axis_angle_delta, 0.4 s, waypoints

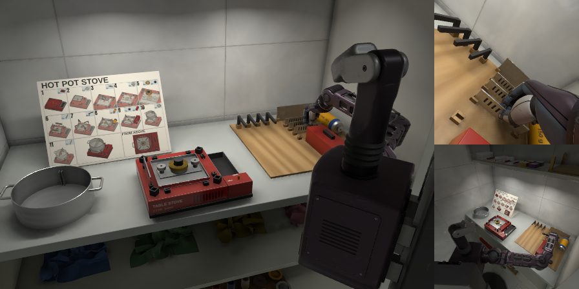R 357 -688 42, 7 -5 -100, 76 -64 9, 0, tips 13 35 104, 20 46 105, 5 46 105, -9 34 54, -18 33 48. Base. Camera -28 599 643, 47 -75 -47, -84 -54 1

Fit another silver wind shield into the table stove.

position: 2.2 2.3 2.8; rotation: 0.05 -0.17 0.98 0.5; thumb: 0.1 1.0 -0.4; index: -0.1 -0.5 -0.2; middle: 0.0 -0.6 -0.2; ring: 0.0 0.0 -0.3; little: 0.1 0.0 -0.2
base: 0.0 0.0 0.0
